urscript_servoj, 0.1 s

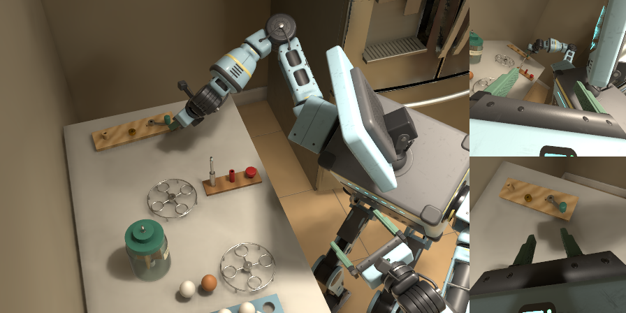R joints 79 136 -65 126 -113 63 98, 219 -702 126, 5 -63 -77, -100 -7 -1, 50. L joints 95 12 -14 105 -60 86 0, 409 45 368, -40 -91 -7, -86 35 36, 110. Torso joints 305. Base. Camera 1109 263 1372, -52 -42 -74, -62 79 -1
servoj([1.3776, 2.3805, -1.1395, 2.1943, -1.9650, 1.1077, 1.7049]) # right
rq_move(140) # right
servoj([1.6533, 0.2102, -0.2362, 1.8353, -1.0457, 1.4926, -0.0034]) # left
rq_move(0) # left
set_torso([0.305])
set_base([0.000, 0.000, 0.0000])

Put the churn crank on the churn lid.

servoj([1.4565, 2.4404, -1.3646, 2.1842, -2.1800, 0.9052, 1.6527]) # right
servoj([1.6534, 0.2101, -0.2366, 1.8343, -1.0459, 1.4930, -0.0040]) # left
